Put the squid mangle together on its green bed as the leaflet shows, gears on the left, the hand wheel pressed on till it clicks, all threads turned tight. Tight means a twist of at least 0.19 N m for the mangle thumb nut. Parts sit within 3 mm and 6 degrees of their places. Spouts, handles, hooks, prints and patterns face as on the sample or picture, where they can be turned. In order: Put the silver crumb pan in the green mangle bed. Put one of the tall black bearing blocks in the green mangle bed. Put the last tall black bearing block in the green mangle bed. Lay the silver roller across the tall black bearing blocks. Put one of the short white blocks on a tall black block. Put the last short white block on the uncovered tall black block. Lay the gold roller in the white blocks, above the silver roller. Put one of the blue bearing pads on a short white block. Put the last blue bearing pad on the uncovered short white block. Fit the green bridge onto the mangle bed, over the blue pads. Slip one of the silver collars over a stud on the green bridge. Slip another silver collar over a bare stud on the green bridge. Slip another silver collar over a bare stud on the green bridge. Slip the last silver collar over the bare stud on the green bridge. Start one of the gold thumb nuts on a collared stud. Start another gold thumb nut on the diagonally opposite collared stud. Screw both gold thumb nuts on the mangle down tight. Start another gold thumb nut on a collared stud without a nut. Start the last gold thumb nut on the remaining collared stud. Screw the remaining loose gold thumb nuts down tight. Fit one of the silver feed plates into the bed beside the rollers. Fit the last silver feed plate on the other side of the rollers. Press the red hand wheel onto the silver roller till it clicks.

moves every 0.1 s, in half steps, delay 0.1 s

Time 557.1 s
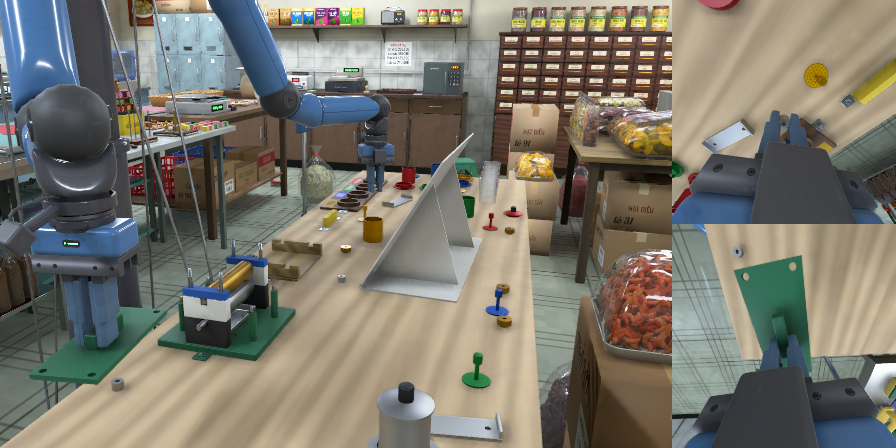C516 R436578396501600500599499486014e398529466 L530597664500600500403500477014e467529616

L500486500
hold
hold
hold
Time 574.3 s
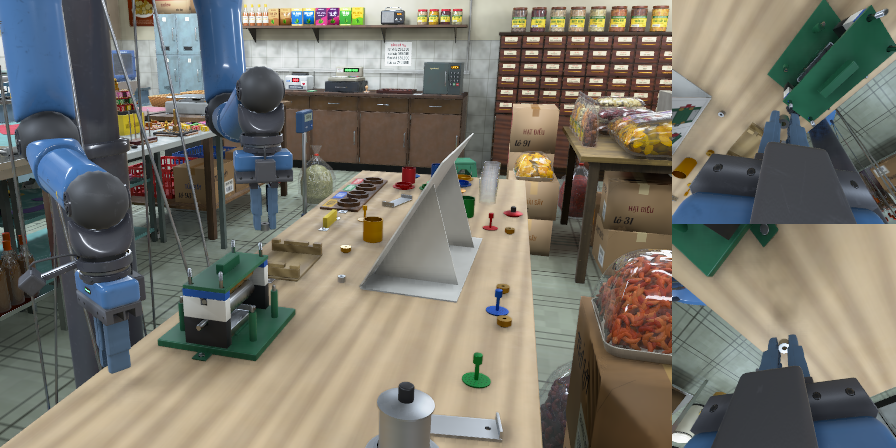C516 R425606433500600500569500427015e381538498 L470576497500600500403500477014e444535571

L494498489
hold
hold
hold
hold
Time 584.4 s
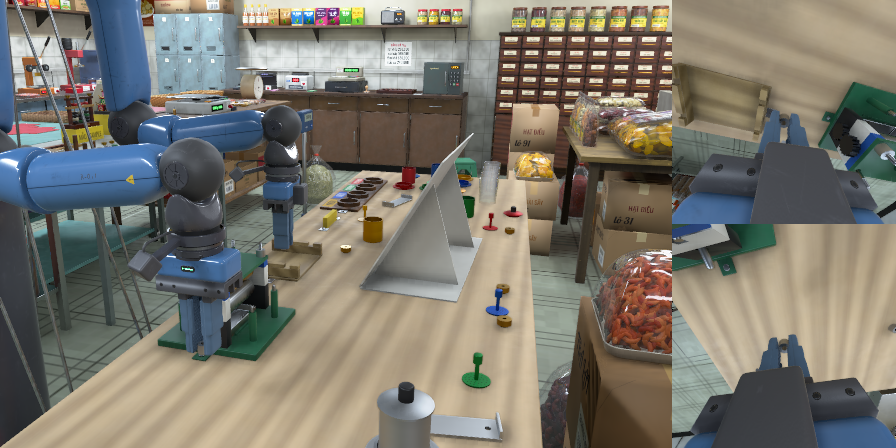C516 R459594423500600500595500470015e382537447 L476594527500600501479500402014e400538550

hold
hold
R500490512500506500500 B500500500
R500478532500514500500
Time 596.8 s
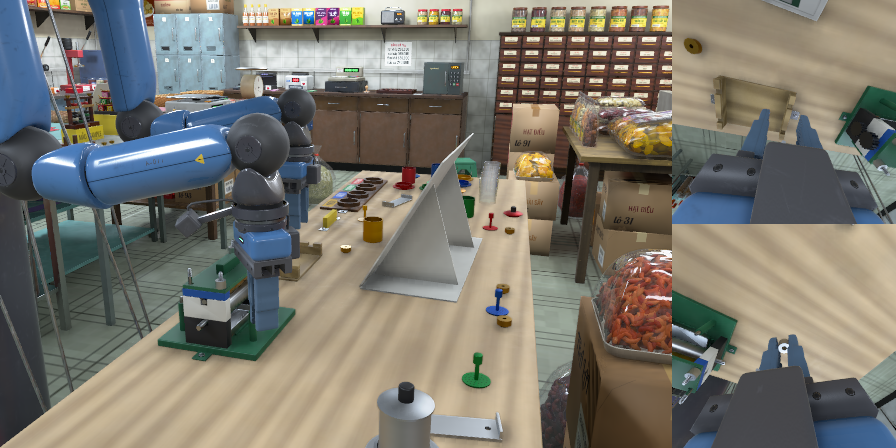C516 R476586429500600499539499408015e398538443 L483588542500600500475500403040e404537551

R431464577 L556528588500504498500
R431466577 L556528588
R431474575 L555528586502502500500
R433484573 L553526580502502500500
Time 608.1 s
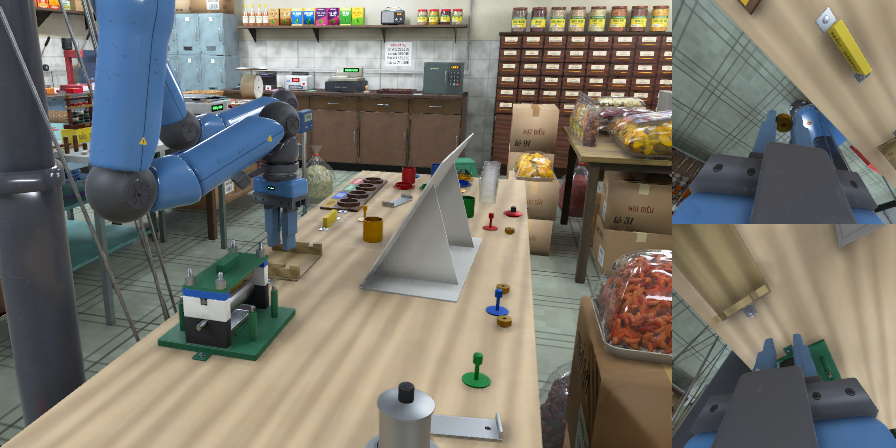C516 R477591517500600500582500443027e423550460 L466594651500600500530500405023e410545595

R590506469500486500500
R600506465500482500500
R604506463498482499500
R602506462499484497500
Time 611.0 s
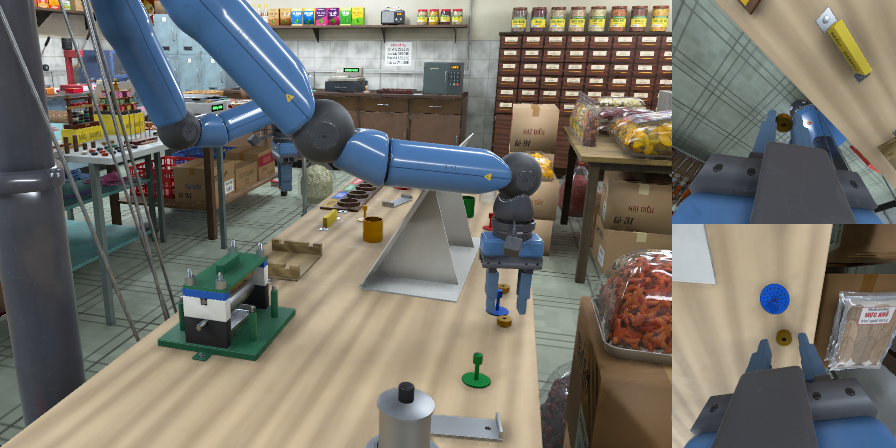C516 R574609483500600500599500490041e496531479 L467594651500600500530500405023e410545595

R500514500
hold
hold
R500500500
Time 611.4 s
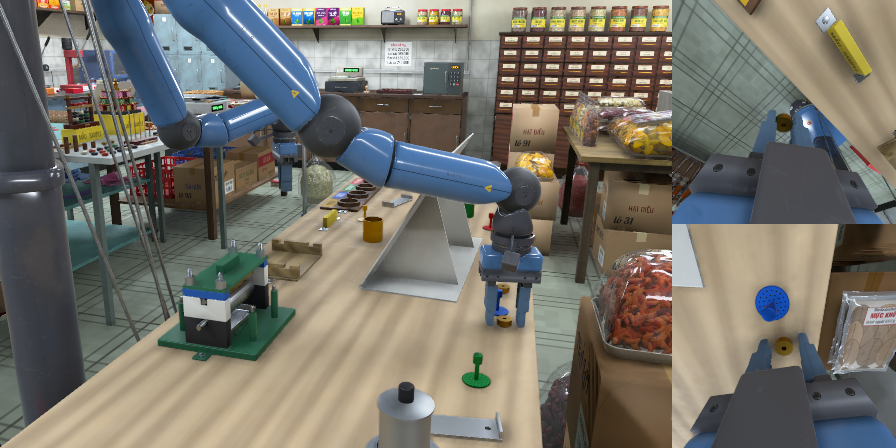C516 R574614483500600500599500489041e498529479 L467594651500600500530500405023e410545595

hold
R500500500500500500460
hold
hold
hold
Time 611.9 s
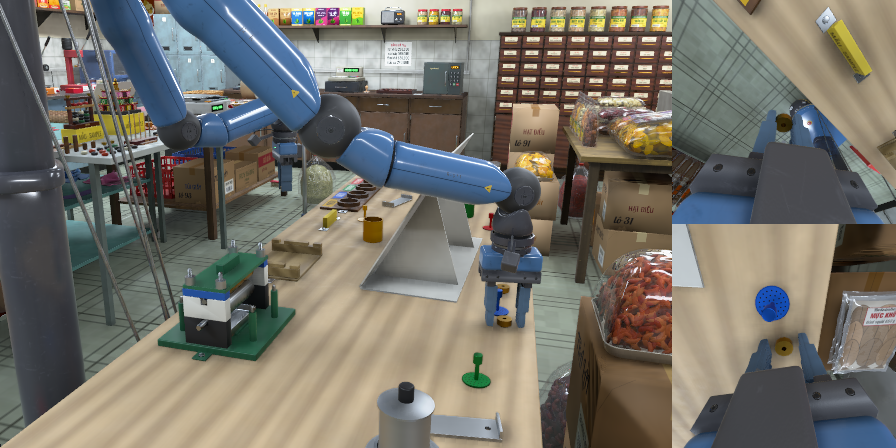C516 R574614483500600500599500489041e498529479 L467594651500600500530500405023e410545595

hold
hold
hold
hold
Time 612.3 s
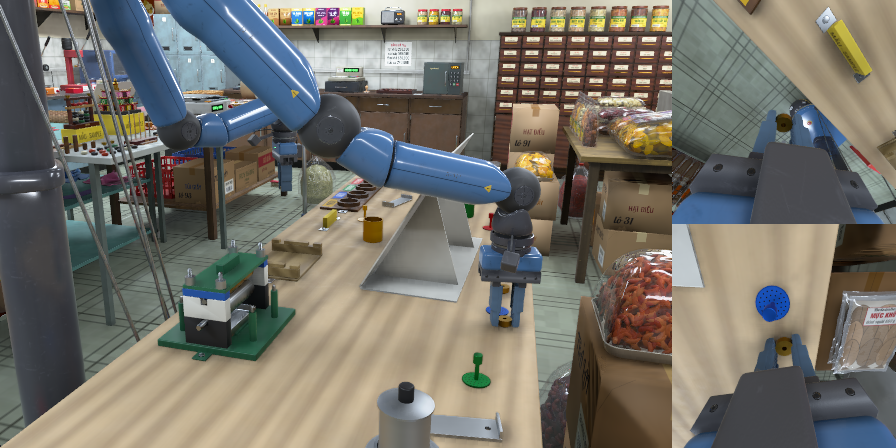C516 R574614483500600500599500489023e498529479 L467594651500600500530500405023e410545595

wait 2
R500494500 L500494500
R500482500e498484499 L500482500e500482500
R500466500e500466500 L500464500e500466500
R498452499e498460499 L498452499e500458500
R498448499e494464499 L498450499e500458500
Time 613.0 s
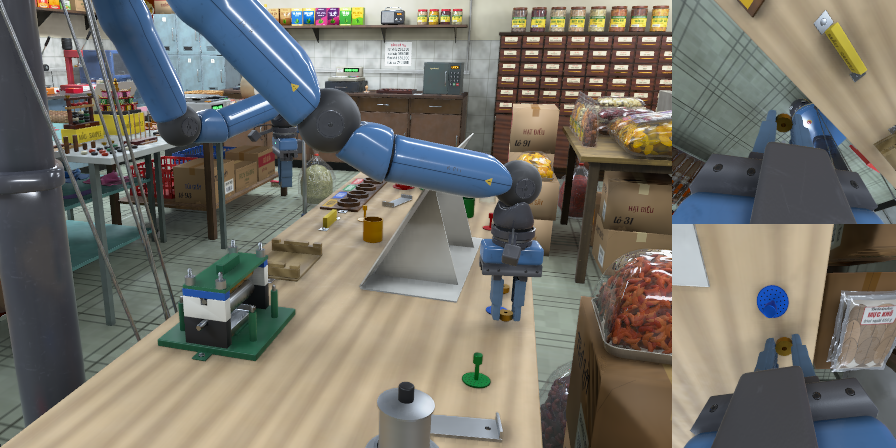C516 R574610483500600500599500489023e498526479 L467590651500600500530500405023e410542595

R498454499e498462499 L498456499e500460500
R500464500e502458501 L500464500e500460500
R500478500e506458501 L500478500e498464499
hold
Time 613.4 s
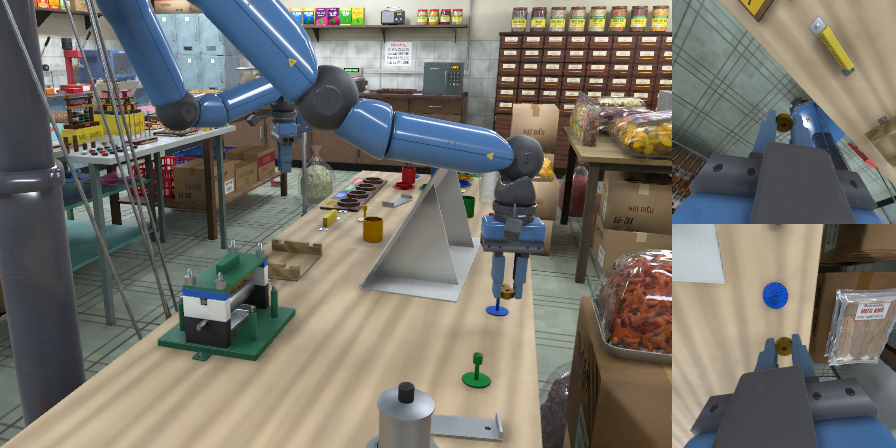C516 R574600483500600500599500489023e498517479 L466580651500600500530500405023e410533595

hold
hold
hold
hold
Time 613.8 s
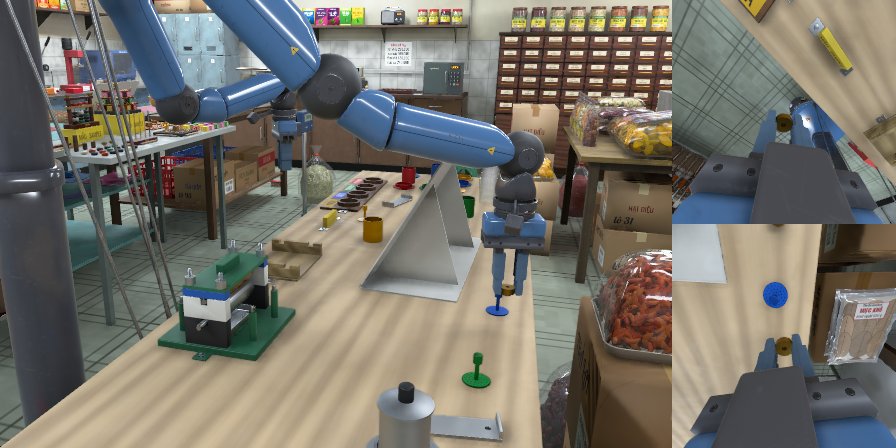C516 R574599483500600500599500489023e498514479 L467579651500600500530500405023e410531595

R482494490 L500492500
R463488479 L500484500
R438482466 L498482499
R423478457 L498484499
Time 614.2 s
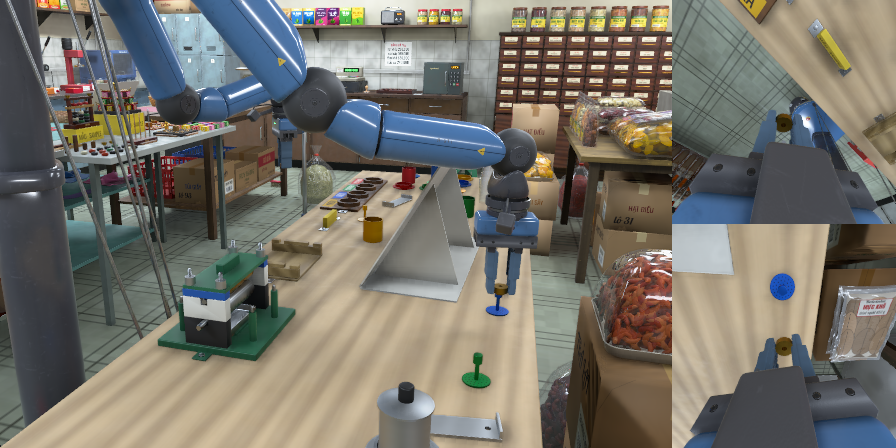C516 R569598480500600500599500489023e492519478 L467577651500600500530500405023e410531595

R427480462 L498488499
R447486472
R473492486
hold
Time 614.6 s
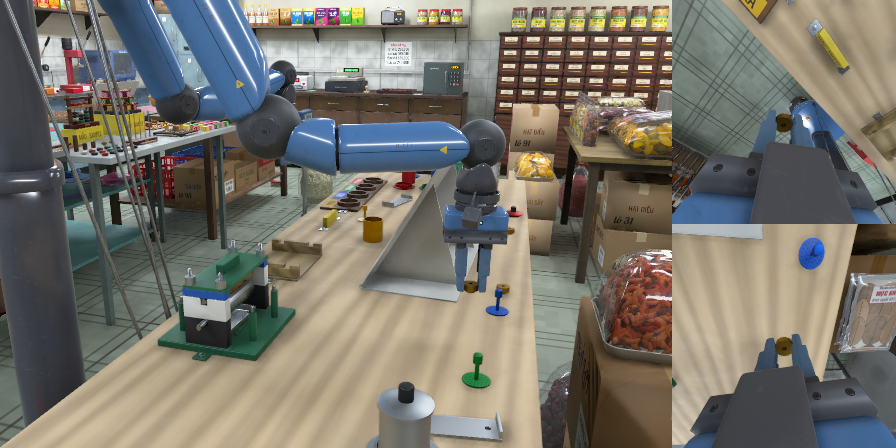C516 R555594473501600500599499489023e476529475 L466575651500600500530500405023e411530595

hold
hold
hold
R498498499 B499500495
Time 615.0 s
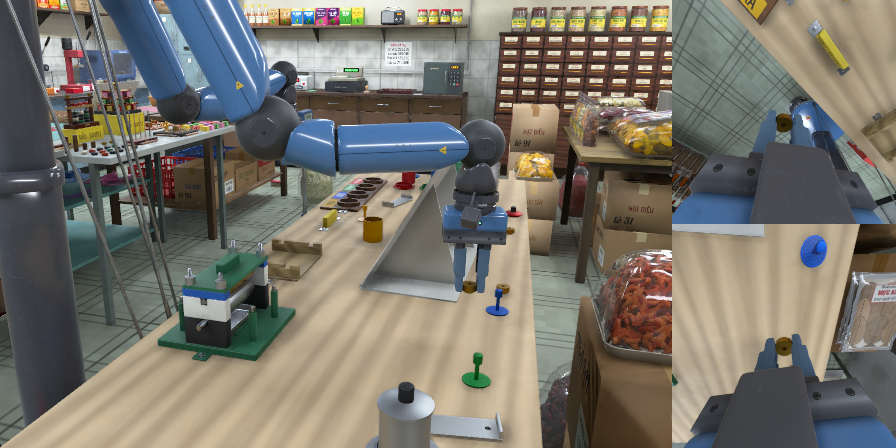C516 R555594473500600500599500489023e475530475 L467576651500600500530500405023e411530595

B498501485
B496501473
B495502462
B494503452
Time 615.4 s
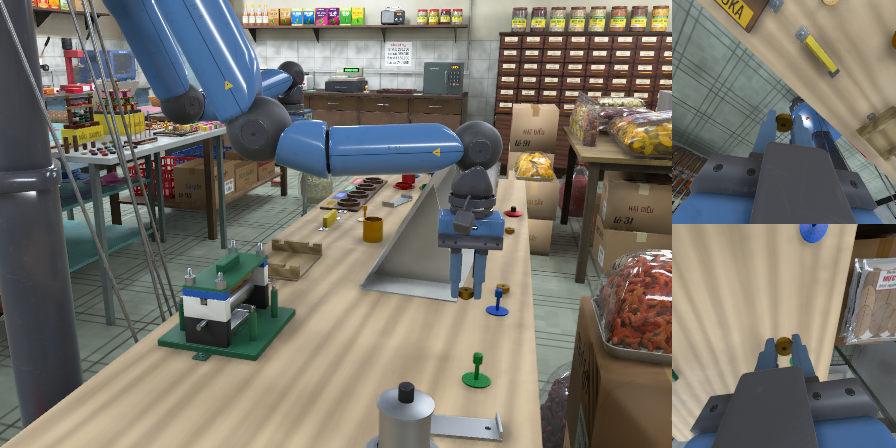C516 R551594464500600500599500483023e472530471 L473576646500600500525500403023e413530594

B493504443
B492504436
B491504431
B491504427
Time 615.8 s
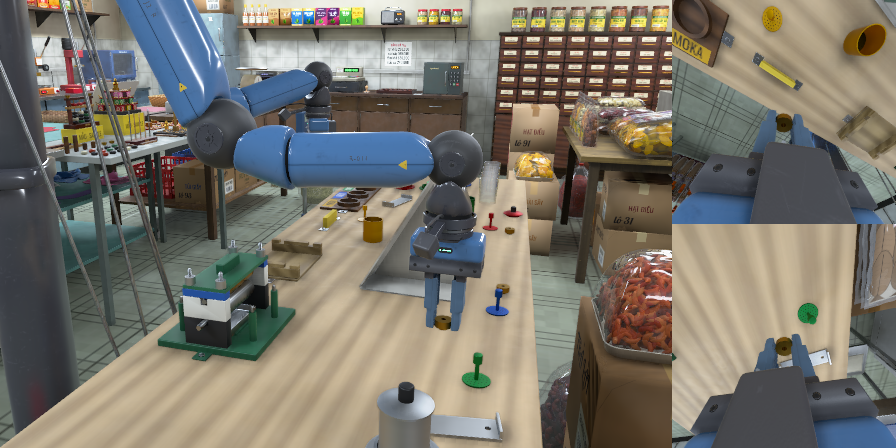C516 R536594436500600500594500466023e461530458 L492576630500600500507500400023e423530590

B491505423
B491505422
B490505424
B491504427
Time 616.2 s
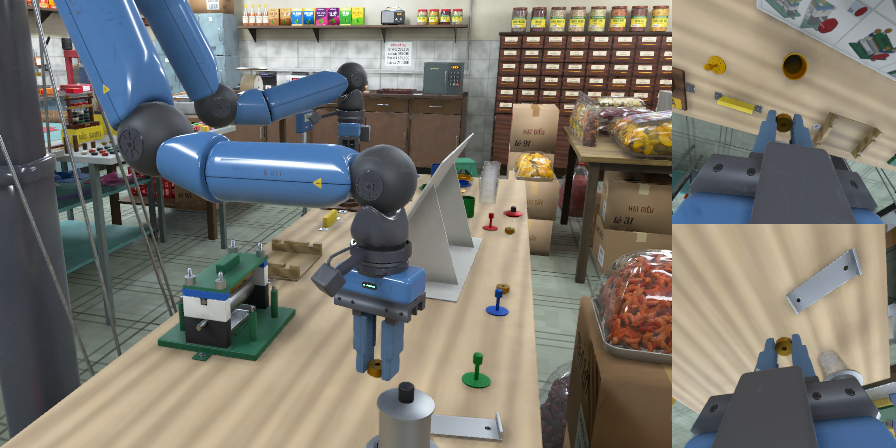C516 R514594408500600500585500447023e442530444 L510576607500600500487500401023e436530581

B492504432
B493504438
B493503446
B494502455
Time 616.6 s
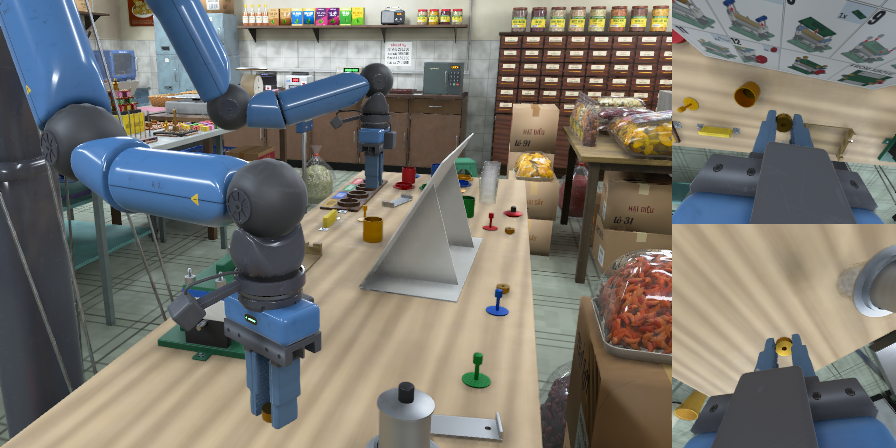C516 R485594386500600500572500431023e423530436 L523576581500600500466500406023e445530571

B495502465
B497502475
B499501487
hold
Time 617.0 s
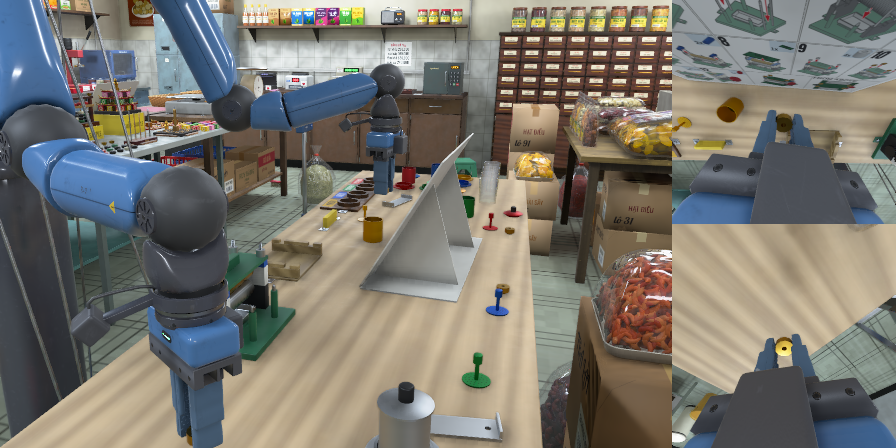C516 R467594376500600500563500423023e411530433 L528576565500600500455500411023e449530564

hold
hold
hold
hold
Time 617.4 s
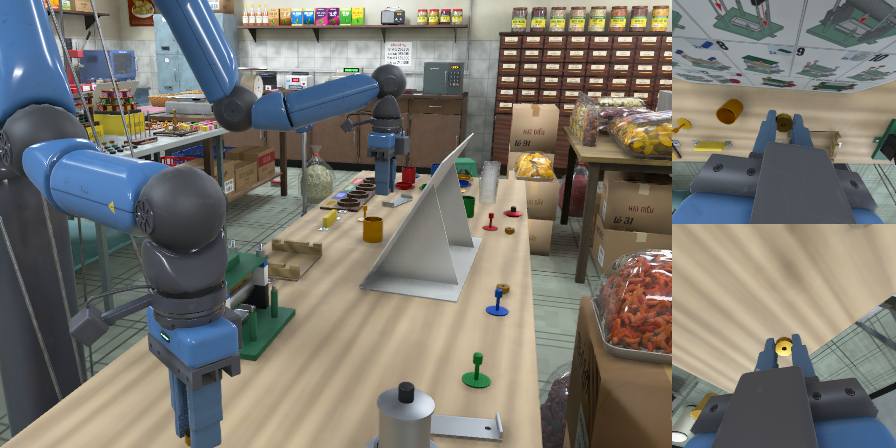C516 R467594376500600500563500423023e411530433 L528576565500600500455500411023e449530564

R494494517500490500500 L486498486500496500500
R491490538500478500500 L471498468500494500500
R486488554500470500500 L452498447500490500500
R485484561500466500500 L437498430500484500500
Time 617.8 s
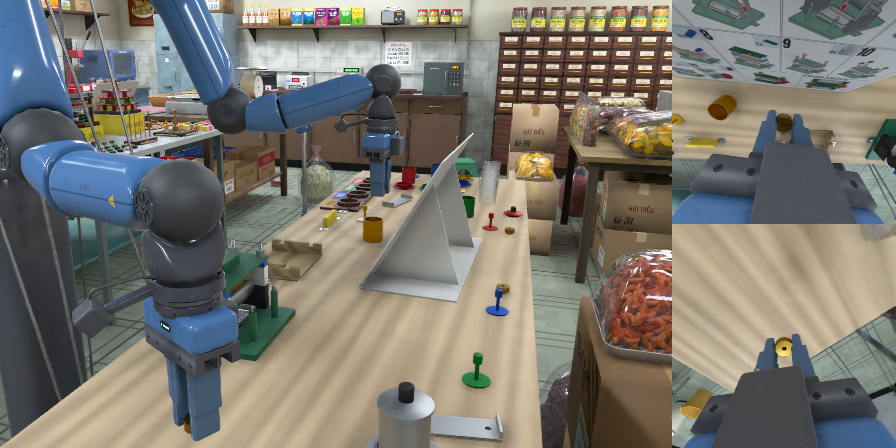C516 R466593381500600500571500430023e409531436 L524576560500600500458500409023e446532563

R482484565500464500500 L432496421500482500500
R482486565500462500500 L431496419498484501500
R483486562502462499500 L432498421498484501500
R485486563503462501500 L432498421498482501500
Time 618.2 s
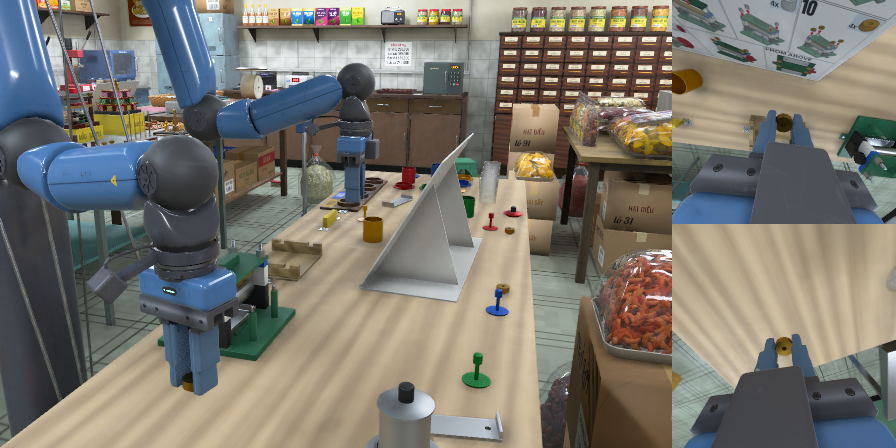C516 R462589395500600499588499453023e401535445 L509575543501600500470500405023e434535559

R486484565501464502500 L432498421498482501500
R483484564500464500500 L431498419499484503500
R483486564500464500500 L429496420499484503500
R483486564500464500500 L431496419500482500500
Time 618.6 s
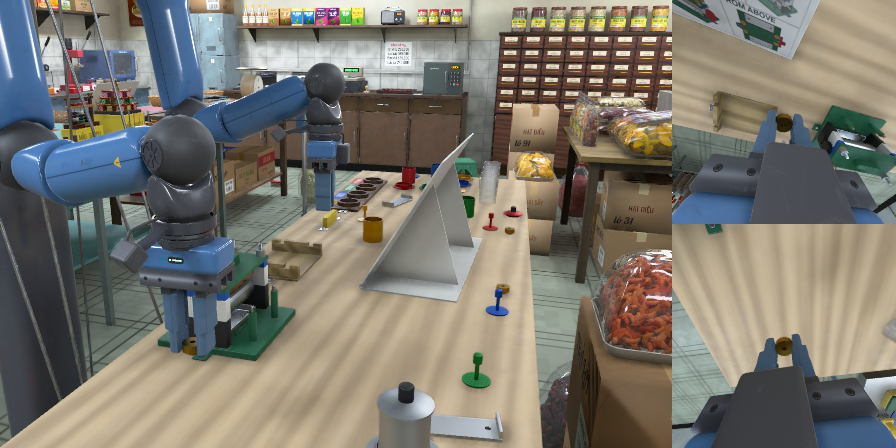C516 R459586407500600499597500475023e394537453 L496575528500600500481500402023e425537558

R483484564502462499500 L431498419500482500500
R483484564502462499500 L431498419498484501500
R483486564501464502500 L435498424498484501500
R483486564501464502500 L442498430498484501500
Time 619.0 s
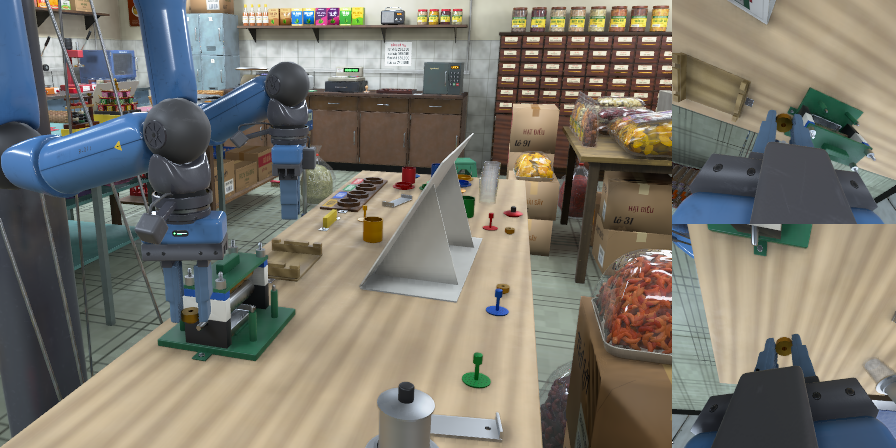C516 R455583422501600499600499504023e386538459 L481574510501600501494501400023e420537558

R485484563502464499500 L452498441499488503500
R483484564502462499500 L461498453499490503500
R483486564500462500500 L474498469
R483486564500464500500 L485498482500496500500
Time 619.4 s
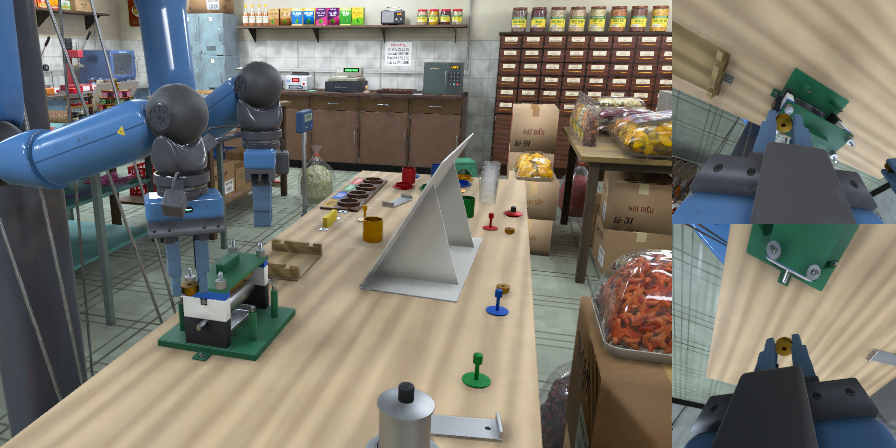C516 R451579437500600499594500535023e378537462 L469574496500600500505500400023e420537556

R484484566501464502500 L495498491
R485484563503464501500 L499498496
R487486561502464499500
R485486557500466500500 L500500500
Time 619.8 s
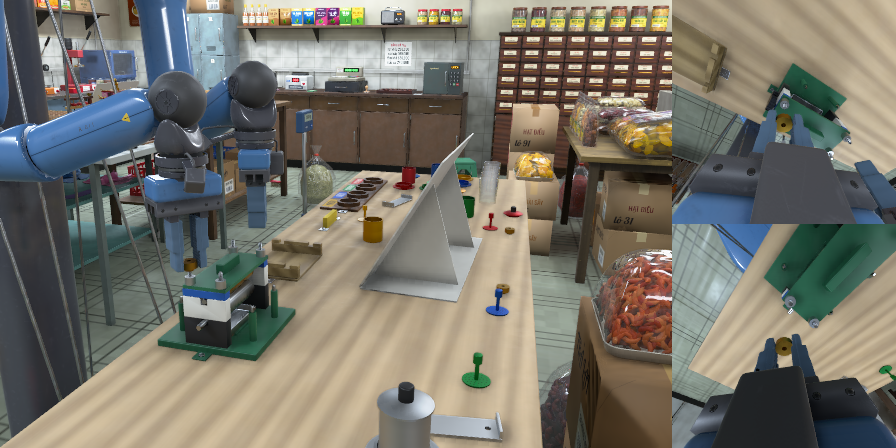C516 R448576451500600500580500559023e372537461 L468573495500600500506500400023e420537555

R486488548501472502500
R491492538502480499500
R495494526502486499500
R497496516500490500500
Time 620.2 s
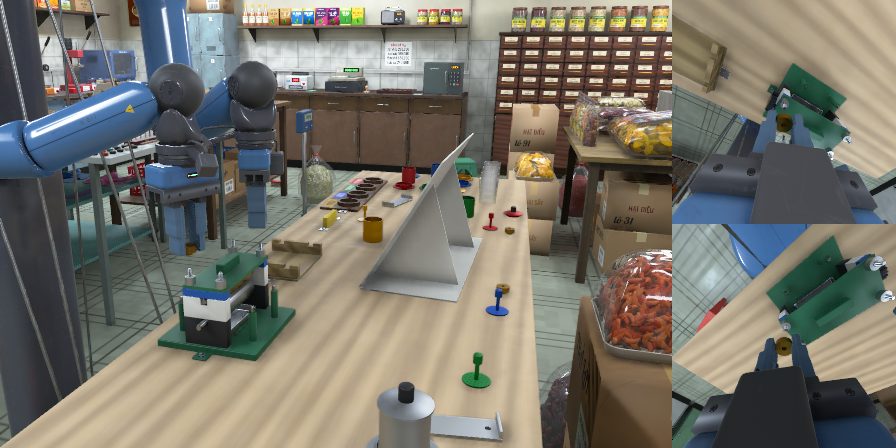C516 R446574461500600500568500574023e369536459 L468574495500600500506500400023e420537555

R498498507
hold
hold
hold
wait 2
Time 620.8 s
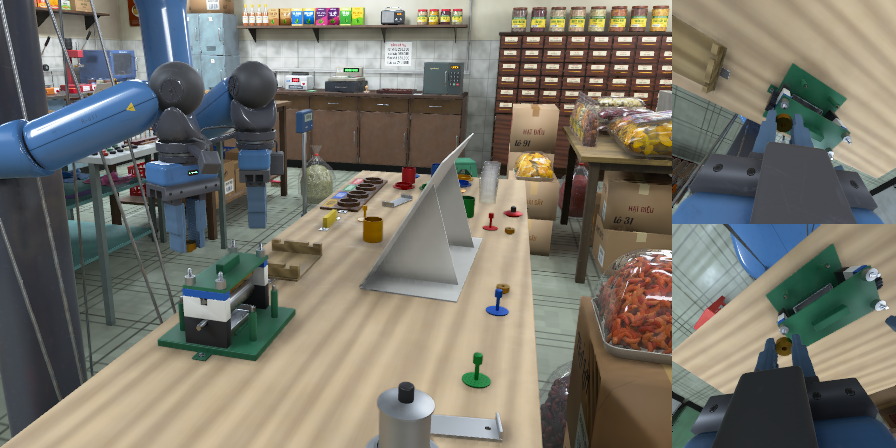C516 R445573462500600499565500576023e368536459 L468574495500600500506500400023e420537555

R500510500 L502510499
R500522500 L504524499
R500530500502500499500 L504530500498500501500
R500530500 L504530500
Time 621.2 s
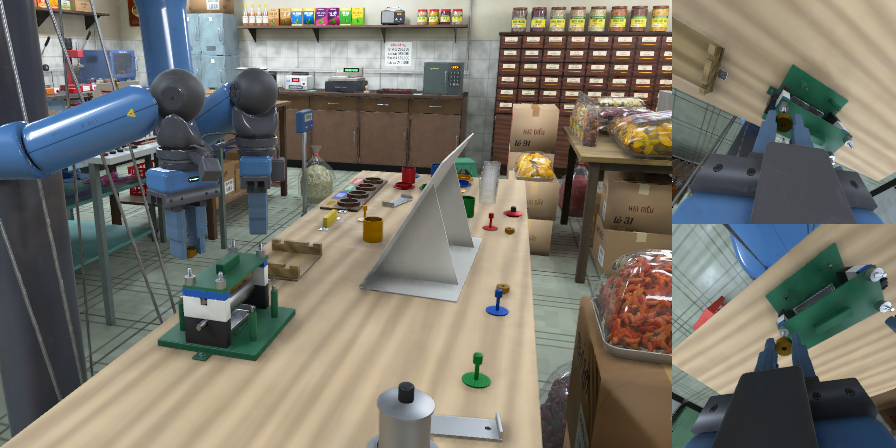C516 R445576462500600499565500576023e368536459 L468576494500600500506500400023e420537555

R498524501 L500524500
R499516503 L498516501
R501506502500500500500 L500508500
hold
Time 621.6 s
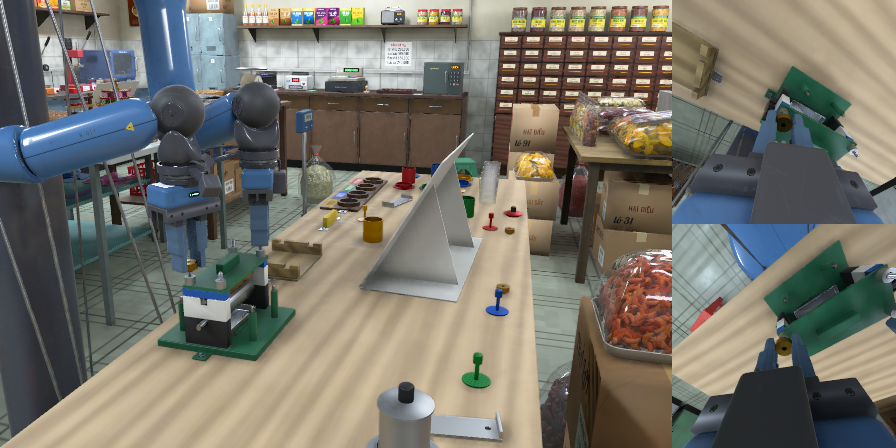C516 R445582462500600500565500576023e366536459 L469582495500600500506500400023e419537556

hold
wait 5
R501506502 L498506501
R501510502500508500500 L498510501500508500500
R501508502500542500500 L500508500500544500500
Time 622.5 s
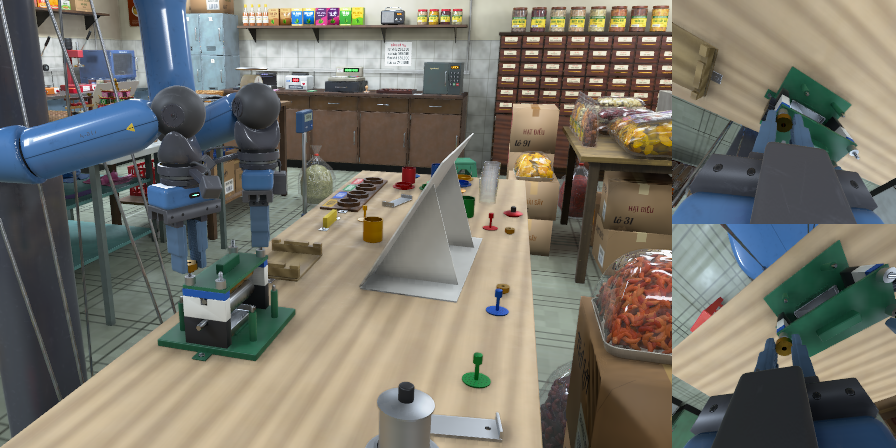C516 R445582462500600500565500576023e366536459 L469582494500600499506499400023e419537556

R501502504502582499500 L499504498500582500500
R501502504502600499500 L499504498500598500500
R501502504502604499500 L499504498500602500500
R501502504502604499500 L499504498500604500500
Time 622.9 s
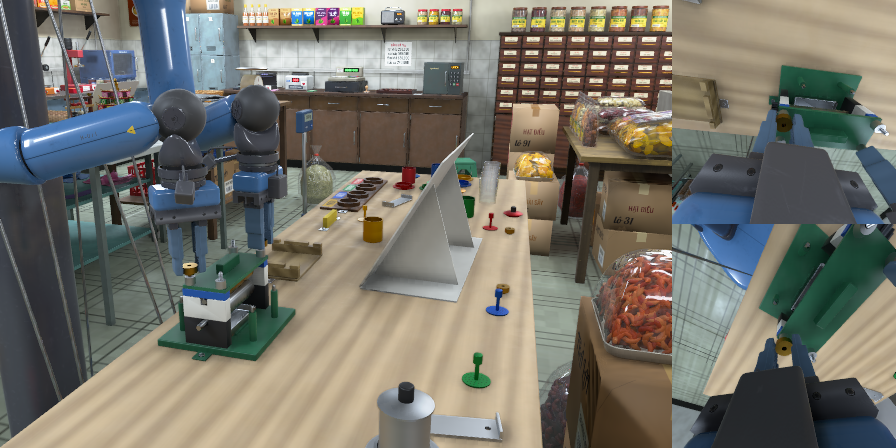C516 R445583462500600500594500535023e367536459 L469583494500600500457500410023e419537556

R503502503502604499500 L499504498500604500500
R503502503502604499500 L499504498500604500500
R503502503502604499500 L497504499500604500500
R503502503502604499500 L497504499500606500500
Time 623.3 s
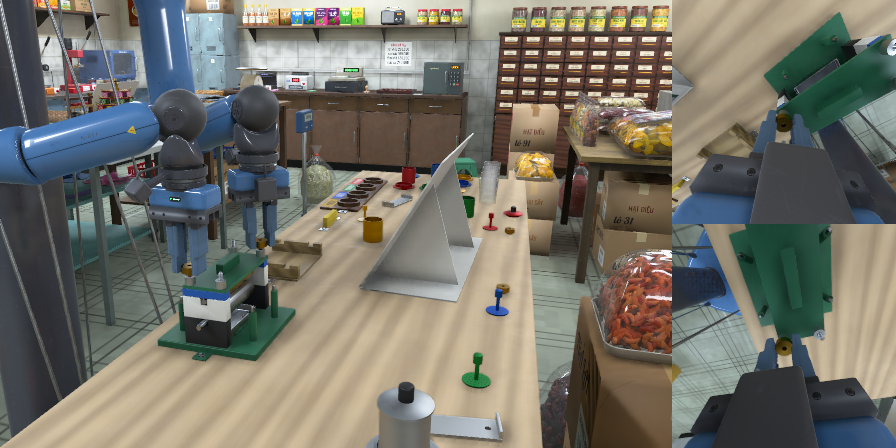C516 R445583462500600500591500459023e367536459 L469583494500600500406500465023e419537556

R503502503502604499500 L497504499500606500500
R503502501502604499500 L497504499500604500500
R503502501502604499500 L497504499500604500500
R503502501500604500500 L497504499500604500500
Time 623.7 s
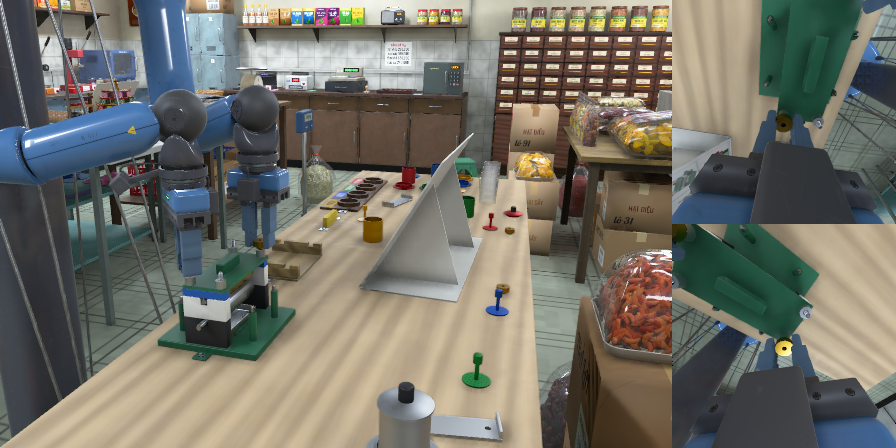C516 R445583462500600500536500407023e367536459 L468583494500600500409500541023e419537556

R503502501500604500500 L497504499500604500500
R503502501502604499500 L497504499500604500500
R503502501500604500500 L498504501500604500500
R503502501500604500500 L498504501498604501500
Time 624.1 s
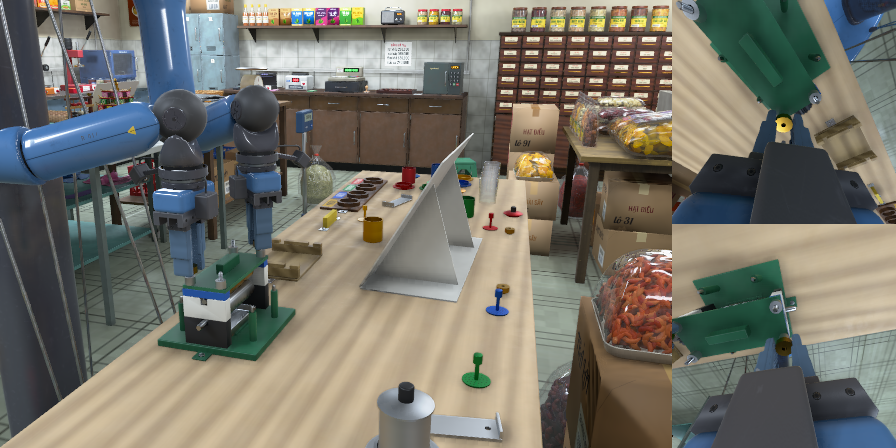C516 R445583462500600500460500408023e367536459 L468583494500600500464500593023e419537556

R501502502500604500500 L498504501500606500500
R501502502500604500500 L498506501500606500500
R501502502500598500500 L498506501498598501500
R501502502500562500500 L498504501500560500500
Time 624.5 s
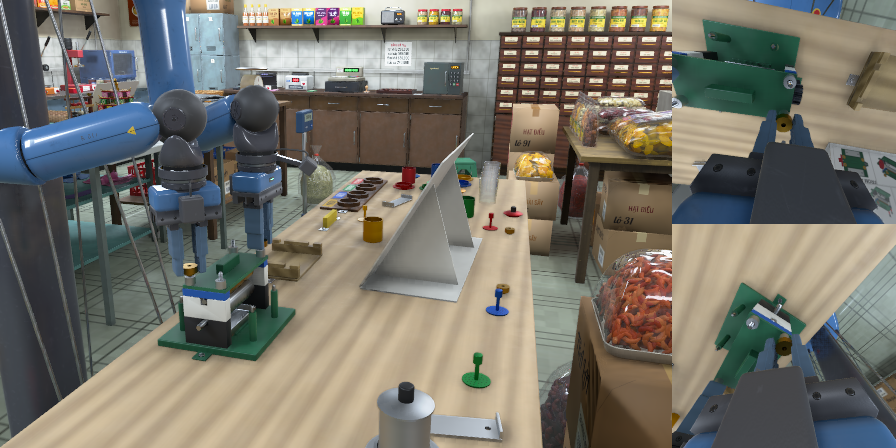C516 R445583462500600500408500462023e367536459 L468583495500600500540500592023e419537556

L498504501500522500500
R501502502500504500500
hold
R501502502500500500510 L498504501500500500510
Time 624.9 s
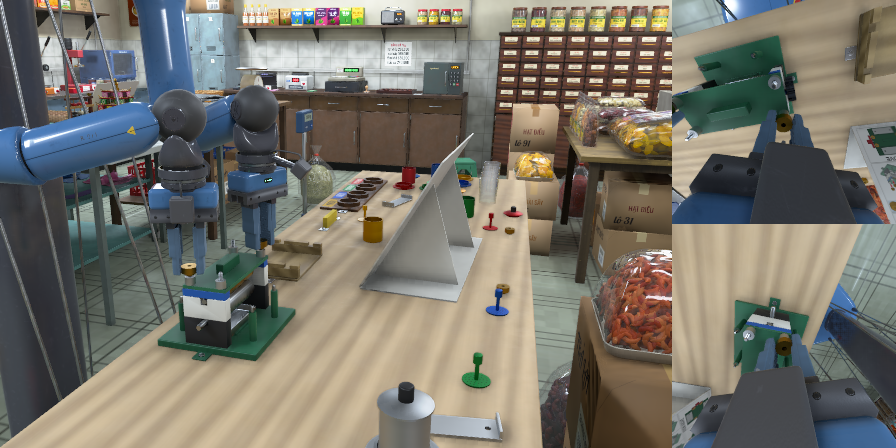C516 R445583462500600500401500488023e367536459 L468583495500600500563500578023e419537556

R501502502500500500508 L500502500500500500508
R501500502 L500500500
hold
R501500502500494500500 L500500500500492500500
R501500502500456500500 L500500500500454500500
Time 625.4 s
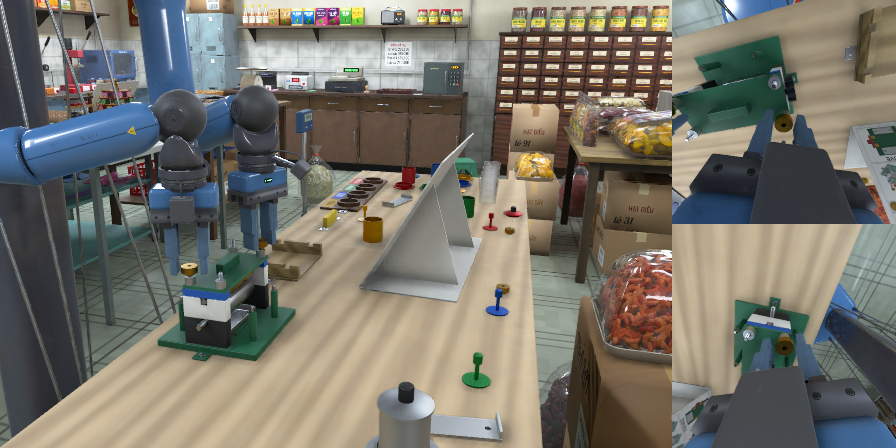C516 R445583462500600500401500488033e367536459 L468583495500600500563500578031e419537556

R500500500500414500500 L500500500500416500500
R500498500500396500500 L500500500498398501500
R500498500500394500500 L500500500498392501500
R500500500500392500500 L500500500501392502500
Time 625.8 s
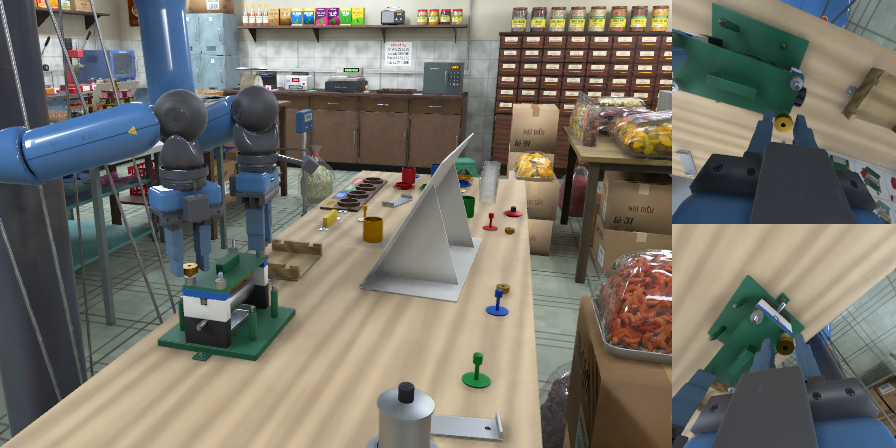C516 R446583463500600500427500432031e367536459 L468583495500600499505501600031e419537557

R500500500500392500500 L500498500501392502500
R500500500500392500500 L500498500500392500500
R500500500500392500500 L500500500500392500500
R498500501500392500500 L500500500500392500500
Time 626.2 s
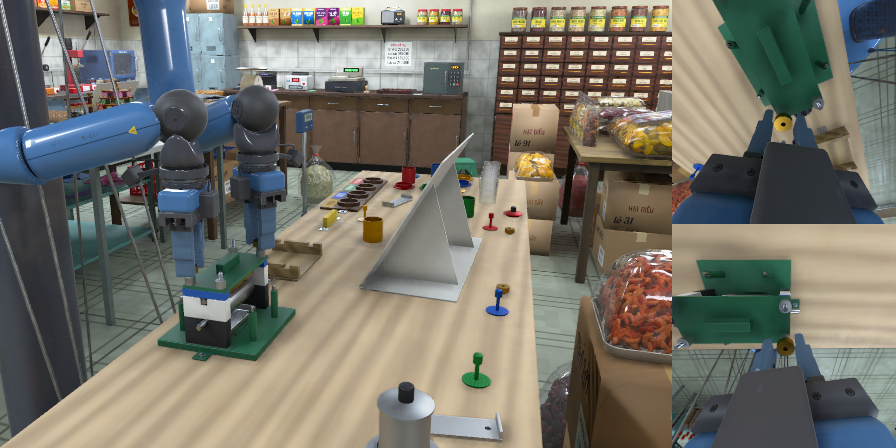C516 R446583463500600500500500400031e367536459 L468583495500600499430501572031e419537556

R498500501500392500500 L500500500500394500500
R500500500502392499500 L500500500501392502500
R500500500500394500500 L500500500501392502500
R500500500500392500500 L500500500500392500500
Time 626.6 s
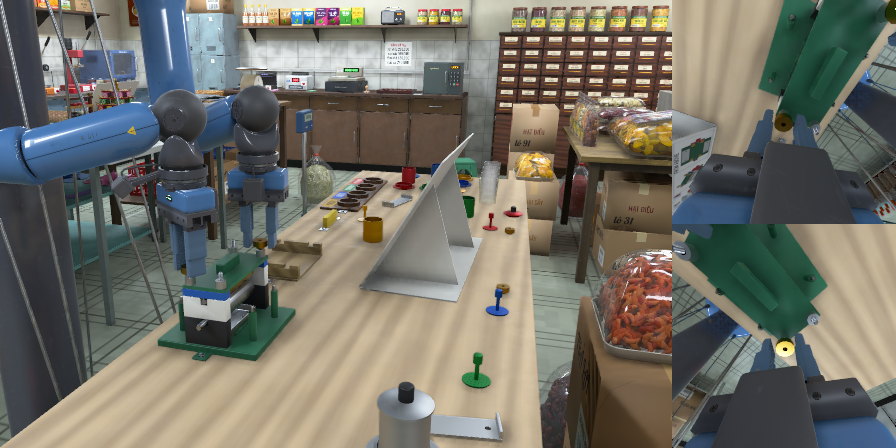C516 R445583463500600501572501431031e367536459 L469583495500600500400500499031e419537556

R500500500500392500500 L500500500500392500500
R500500500499392498500 L498500501500392500500
R500498500499392498500 L500500500500394500500
R500498500500392500500 L500500500500392500500
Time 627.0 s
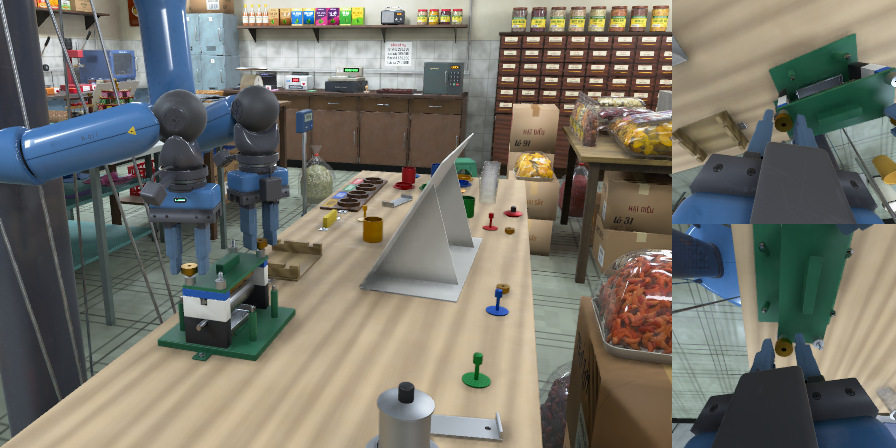C516 R445583463500600500600500505031e367536459 L468583495500600500432500427031e419537556

R500500500500400500500 L500500500500400500500
R500500500500438500500 L500500500500438500500
R500500500500478500500 L500500500498478501500
hold
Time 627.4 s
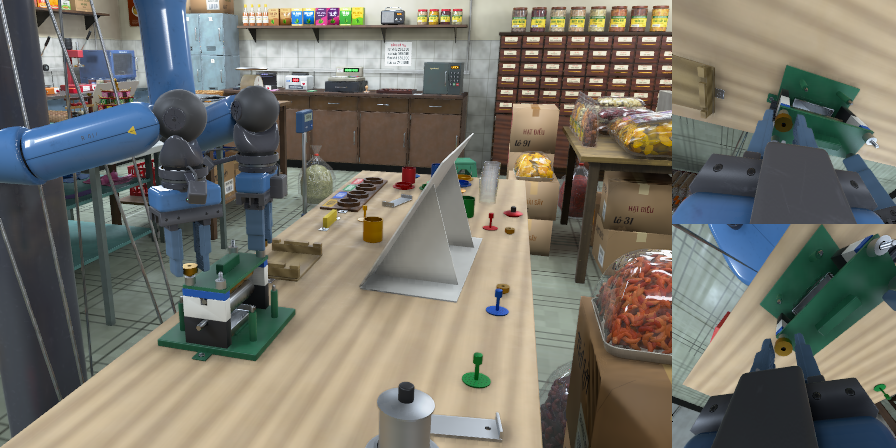C516 R445583463500600500581500558031e367536459 L469583495500600500482500402031e419537556

L498498501500500500500
hold
hold
R500500500500500500469 L500500500500500500469
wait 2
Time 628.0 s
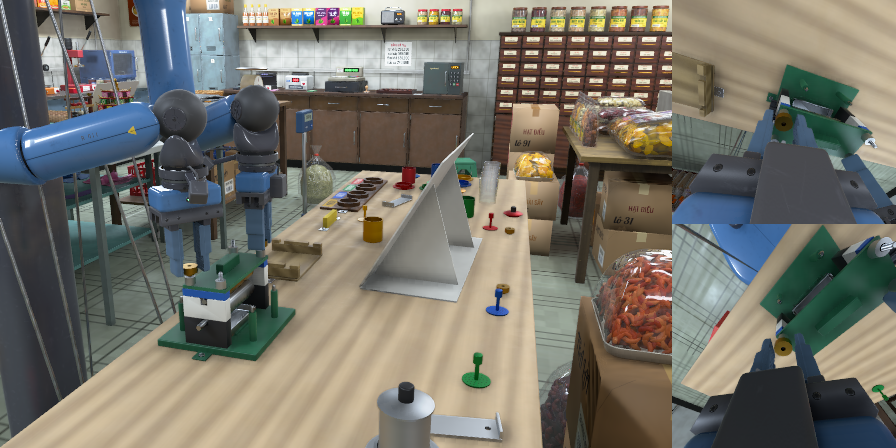C516 R446583463500600500580500560031e367536459 L468583495500600500484500401031e419537556

L500500500
hold
hold
R503498501502508499500 L500500500500508500500
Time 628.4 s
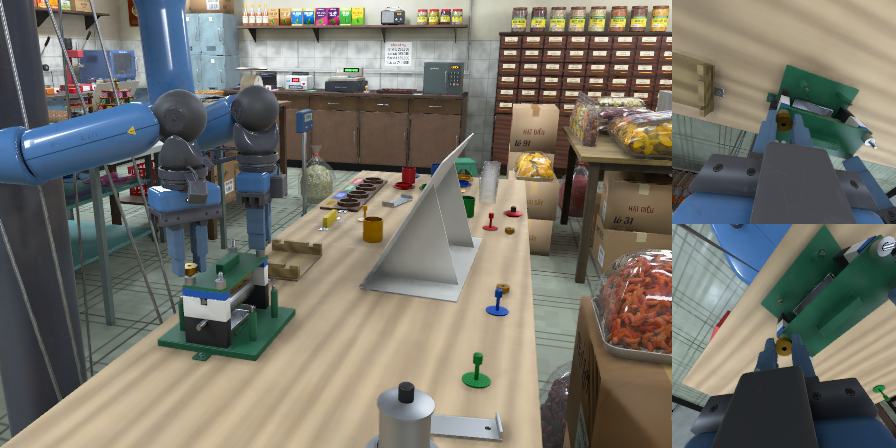C516 R445583462500600500580500560023e367536459 L468583495500600500484500401023e419537556

R503498501502546499500 L500500500500546500500
R503500501500586500500 L500500500500586500500
R501500502500604500500 L500500500500604500500
R501500502500608500500 L500500500500608500500
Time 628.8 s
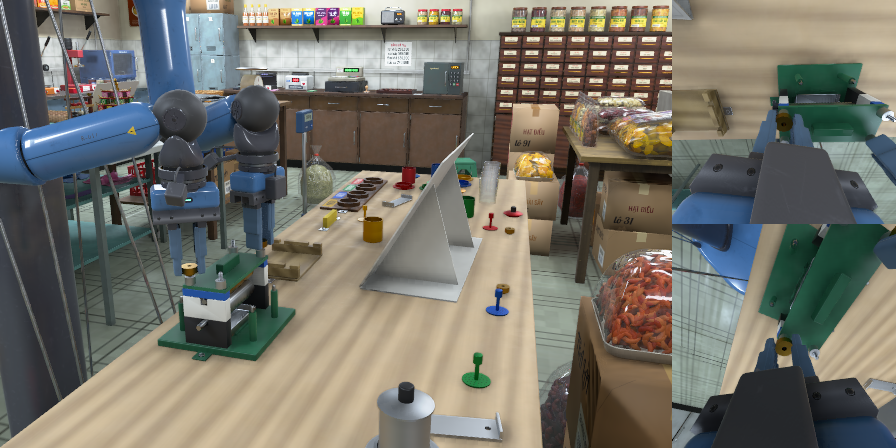C516 R445583462499600500598500521023e367536459 L468583495500600500444500417023e419537556

R501500502500610500500 L500500500500608500500
R501500502500608500500 L499500498499608498500
R500500500500608500500 L499500498499608498500
R500500500500610500500 L499500498500608500500
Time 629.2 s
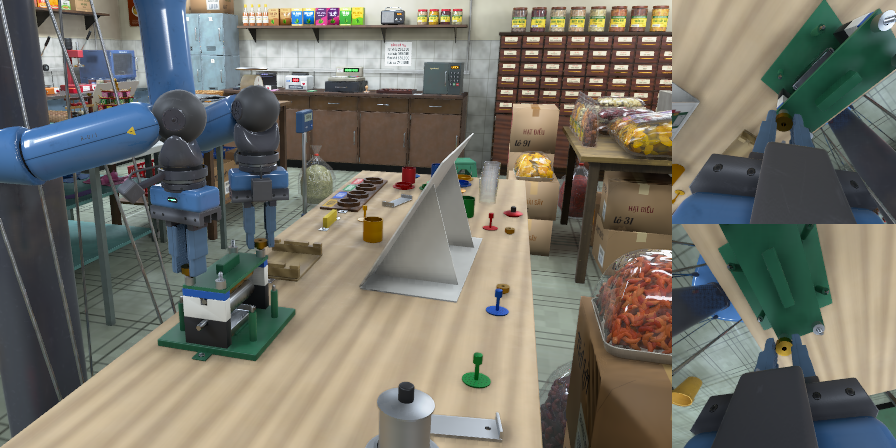C516 R445583462500600500582500443023e366536459 L468583495500600500401500484023e419537556

R500500500500610500500 L499500498500608500500
R500500500500608500500 L499500498499608498500
R500500500500606500500 L499500498499608498500
R500500500500606500500 L499500498500608500500
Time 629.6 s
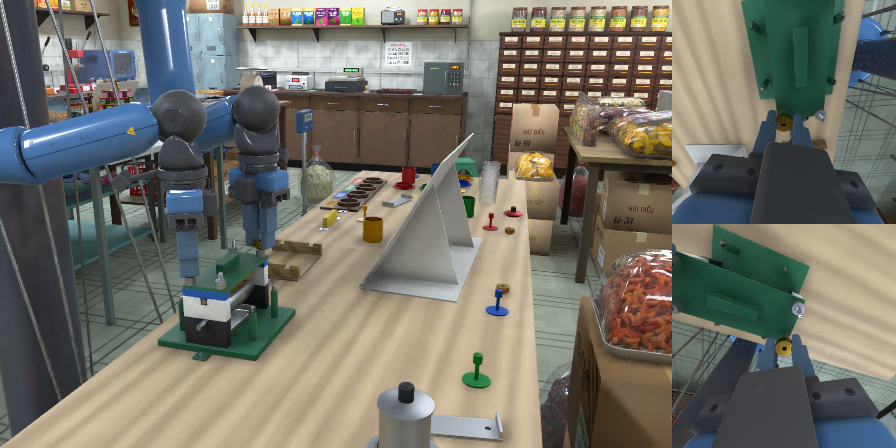C516 R445583462500600500514500401023e366536459 L469583495500600500421500561023e419537556

R500500500500608500500 L499500498500608500500
R500500500501608502500 L499500498497608499500
R500500500501608502500 L499500498498608501500
R500500500500608500500 L499500498500608500500
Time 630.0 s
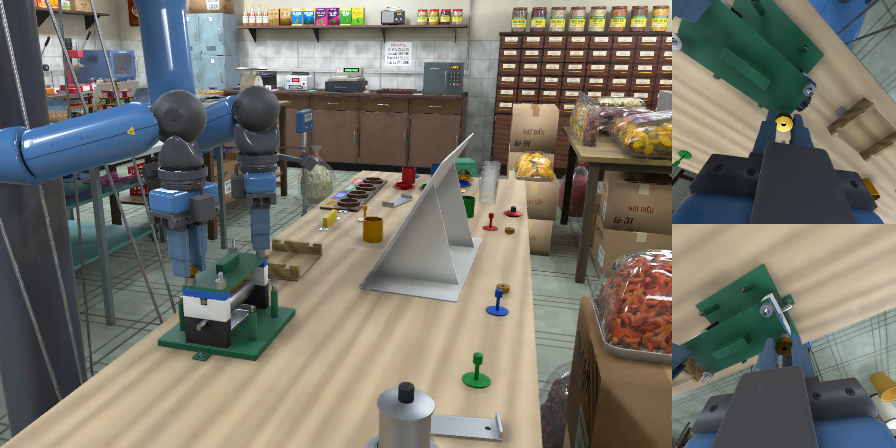C516 R445583462500600500446500416023e366536459 L469583495500600500480500598023e419537556

R500500500500608500500 L499500498499608498500
R500500500500602500500 L499500498498600501500
R501500502500564500500 L500500500500562500500
L500500500500522500500
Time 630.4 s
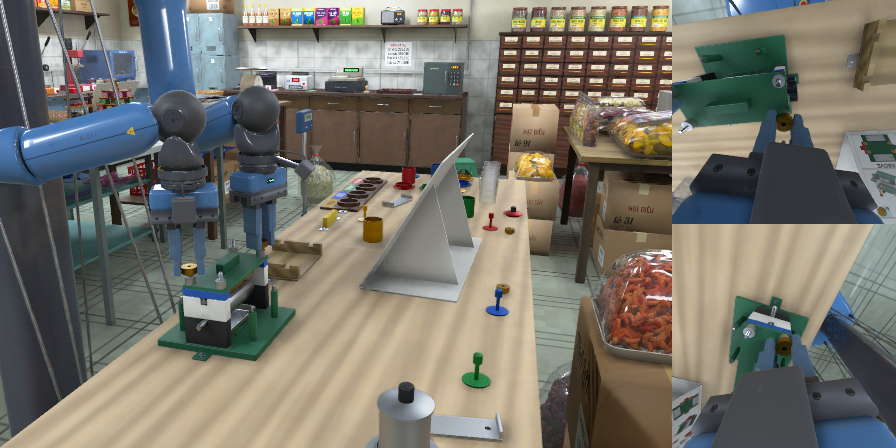C516 R445583462500600500402500479023e366536459 L469583494500600500555500583023e419537556

L500500500498504501500
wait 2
R500500500500500500510 L500500500500500500510
R500500500500500500508 L500500500500500500508
hold
